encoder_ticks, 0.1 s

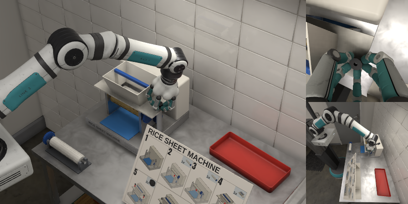R joints 10 56 65 18 67 101, 718 -44 187, -6 30 -95, -51 -83 -23, 23, tips 0 -24 147, 21 0 145, 12 14 145, -9 13 145, -20 -7 147. Torso joints 830. Base. Camera -194 -1189 1438, 47 60 -65, 78 -63 -3
2163,2685,2787,2255,2807,3203,23,0,-24,147,21,0,145,12,14,145,-9,13,145,-20,-7,147,830,0,0,2048

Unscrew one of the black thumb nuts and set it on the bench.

2163,2688,2783,2265,2810,2899,8,0,-13,142,11,-2,141,6,8,141,-5,8,142,-9,-2,141,830,0,0,2048
